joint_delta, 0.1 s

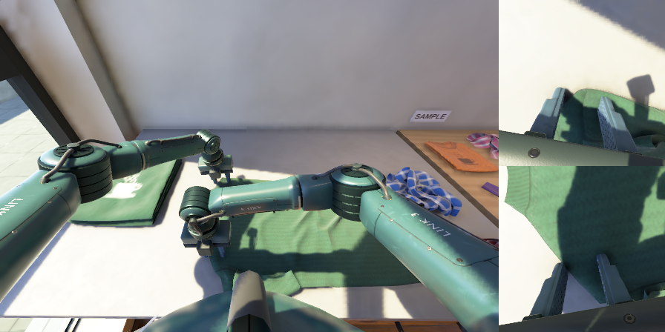R joints 71 -3 -99 86 -108 84 92, 350 96 814, 0 -4 -100, 0 -100 4, 36. L joints 79 15 -102 53 86 -59 -138, 624 104 816, 21 -9 -97, 1 -100 9, 41. Torso joints 401. Base. Head 0 41. Camera 113 0 1336, 75 0 -66, 0 -100 0

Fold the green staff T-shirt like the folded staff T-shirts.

R498501498498500498498501 L497498500495500501496499 B500500500 E500500
